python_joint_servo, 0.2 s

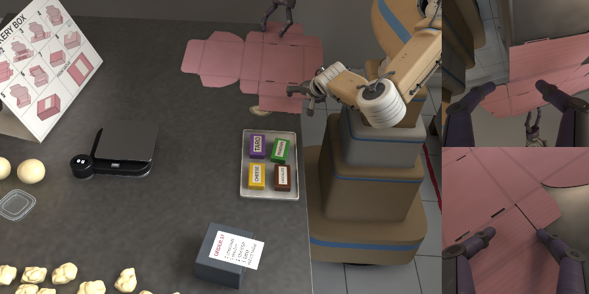R joints 35 56 -51 97 -47 -2 151, 415 -244 22, 32 59 -74, 77 -62 -17, 62, tips 0 -38 146, 0 40 147. L joints 60 51 -95 118 -30 -19 -51, 328 127 20, 21 -59 -78, 97 -1 26, 60, tips 0 39 146, 0 -38 147. Torso joints 495. Base. Camera 538 1418 1114, 3 -69 -72, -100 -5 2
right.servo_j([0.609, 0.985, -0.891, 1.697, -0.824, -0.030, 2.643])
right.gripper.move(0.062)
right.move_thumb(0.000, -0.038, 0.146)
right.move_index(0.000, 0.040, 0.147)
left.servo_j([1.043, 0.893, -1.658, 2.051, -0.531, -0.326, -0.894])
left.gripper.move(0.060)
left.move_thumb(0.000, 0.039, 0.146)
left.move_index(0.000, -0.038, 0.147)
torso.move(0.495)
base.move(0.000, 0.000, 0.000)

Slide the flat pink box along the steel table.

right.servo_j([0.597, 0.995, -0.891, 1.700, -0.827, -0.017, 2.641])
right.gripper.move(0.061)
right.move_index(0.000, 0.038, 0.147)
left.servo_j([0.985, 0.917, -1.663, 2.104, -0.461, -0.364, -0.941])
left.gripper.move(0.061)
left.move_index(0.000, -0.038, 0.146)
